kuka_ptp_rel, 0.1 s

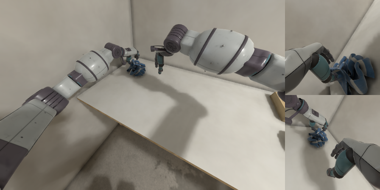R joints 118 31 -82 97 54 -71 54, 850 8 159, 7 2 -100, 96 26 8, 52, tips 21 22 153, 30 94 155, 6 94 155. L joints 92 36 -48 75 55 -39 -20, 1037 234 109, 55 4 -83, -66 63 -40, 49, tips 21 -23 153, 30 -93 155, 6 -93 155. Torso joints 349. Base. Head 10 45. Camera 241 14 501, 70 12 -71, 17 -98 0

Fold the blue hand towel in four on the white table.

R: GRIP(51.6)
L: PTP_REL {A1 -0.05, A2 -0.13, A3 -0.02, A4 -0.41, A5 0.19, A6 0.27, A7 -0.38}
L: GRIP(49.8)
